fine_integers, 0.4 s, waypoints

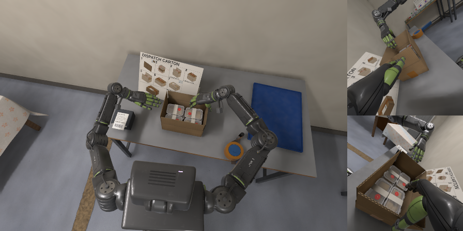R 548 -177 979, 0 0 -100, 18 98 0, 96, tips 15 -12 123, 21 106 124, 4 107 126, -12 107 122, -27 103 103. L 558 170 951, -1 -14 -99, -4 99 -14, 29, tips 55 -104 74, 27 -142 99, 4 -154 102, -18 -145 97, -39 -121 88. Base. Camera 14 -38 1977, 43 2 -90, 4 -100 0
54784,-17674,97948,2881,31246,-26,9600,1529,-1240,12292,2108,10592,12400,377,10653,12556,-1236,10697,12155,-2739,10300,10295,55787,17043,95118,542,-31259,2195,2893,5522,-10375,7418,2694,-14171,9937,420,-15365,10200,-1804,-14455,9706,-3931,-12127,8753,0,0,0

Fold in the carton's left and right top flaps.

55060,-15791,98051,2882,31244,-22,9600,1556,-1191,12339,2103,10618,12458,379,10669,12554,-1228,10663,12152,-2754,10473,10220,55271,14313,95010,549,-31311,1738,2898,5504,-10385,7433,2639,-14404,9609,423,-15363,10203,-1794,-14408,9768,-4032,-12334,8545,-3,-15,-1
